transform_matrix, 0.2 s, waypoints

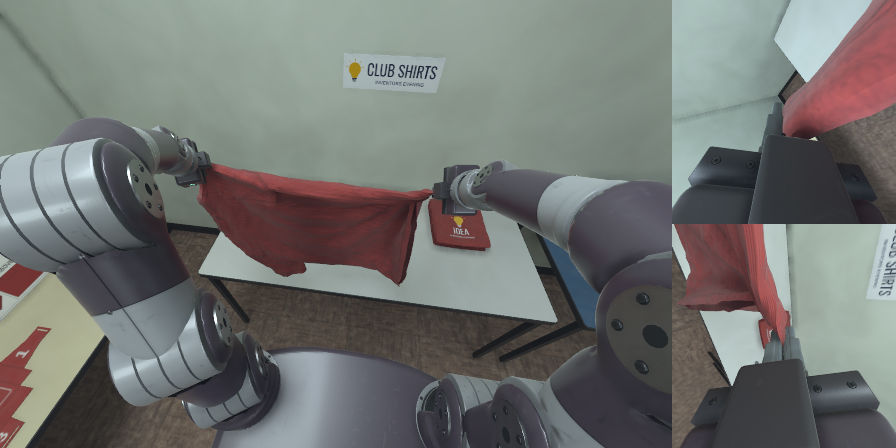R 485 -166 688, 70 10 -70, 70 10 71, 6. L 483 436 685, 63 31 -71, -63 -33 -70, 8. Base. Camera 18 12 1091, 64 9 -77, 15 -99 0
right matrix: -0.139 0.696 0.704 0.485 0.990 0.095 0.101 -0.166 0.003 0.712 -0.703 0.688; gripper: 0.006
left matrix: 0.451 -0.631 0.631 0.483 -0.892 -0.326 0.312 0.436 0.009 -0.704 -0.710 0.685; gripper: 0.008
base: 0.000 0.000 0.000

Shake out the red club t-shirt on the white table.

right matrix: -0.138 0.697 0.703 0.485 0.990 0.095 0.101 -0.166 0.004 0.710 -0.704 0.688; gripper: 0.004
left matrix: 0.451 -0.631 0.631 0.482 -0.893 -0.325 0.312 0.436 0.009 -0.704 -0.710 0.686; gripper: 0.006
